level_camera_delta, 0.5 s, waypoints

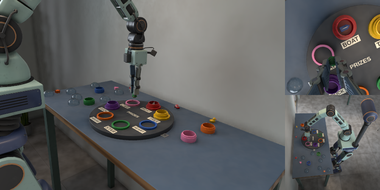R -24 312 968, 0 100 0, 51 1 -86, 15. Base. Camera 412, 1 33 94, 100 -4 0

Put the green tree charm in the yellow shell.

R593499414500499499494 B500500500
